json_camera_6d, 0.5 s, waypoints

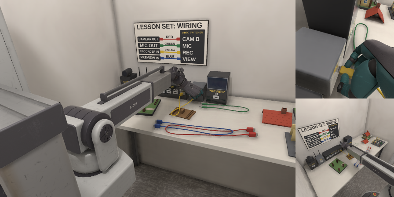R 296 -11 1278, 25 58 77, 87 20 -44, 0, tips 15 34 104, 19 60 103, 7 32 72, -8 28 67, -17 30 58. Base. Camera 596, -8 -90 -43
{"arm": {"position": [0.296, -0.011, 1.278], "rotation": [0.414, -0.786, 0.460, 0.874, 0.202, -0.442], "gripper": 0.000, "thumb": [0.015, 0.034, 0.104], "index": [0.019, 0.060, 0.103], "middle": [0.007, 0.032, 0.072], "ring": [-0.008, 0.028, 0.067], "little": [-0.017, 0.030, 0.058]}, "base": [0.000, 0.000, 0.000]}

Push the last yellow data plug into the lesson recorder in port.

{"arm": {"position": [0.298, -0.012, 1.285], "rotation": [0.418, -0.785, 0.457, 0.875, 0.213, -0.435], "gripper": 0.001, "thumb": [0.020, 0.054, 0.091], "index": [0.023, 0.041, 0.090], "middle": [0.007, 0.032, 0.070], "ring": [-0.008, 0.029, 0.063], "little": [-0.017, 0.031, 0.057]}, "base": [0.000, 0.000, 0.000]}
